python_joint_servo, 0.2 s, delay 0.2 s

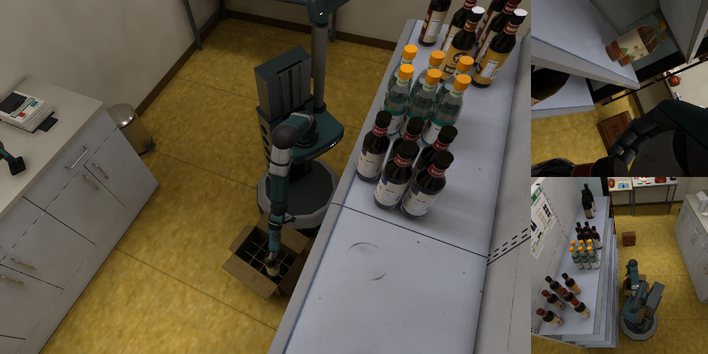R joints 52 44 121 -37 -25, 402 -434 617, -2 -39 -92, 83 -51 20, 25, tips 16 28 124, 21 66 125, 4 70 125. Torso joints 424. Base. Camera 900 -599 2104, -49 21 -85, 53 84 -10
arm.servo_j([0.902, 0.771, 2.108, -0.643, -0.435])
arm.gripper.move(0.025)
arm.move_thumb(0.016, 0.028, 0.124)
arm.move_index(0.021, 0.066, 0.125)
arm.move_middle(0.004, 0.070, 0.125)
torso.move(0.424)
base.move(0.000, 0.000, 0.000)

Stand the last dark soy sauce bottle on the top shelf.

arm.servo_j([0.904, 0.616, 2.147, -0.529, -0.436])
arm.gripper.move(0.011)
arm.move_thumb(0.018, 0.057, 0.113)
arm.move_index(0.020, 0.047, 0.118)
arm.move_middle(0.004, 0.062, 0.122)
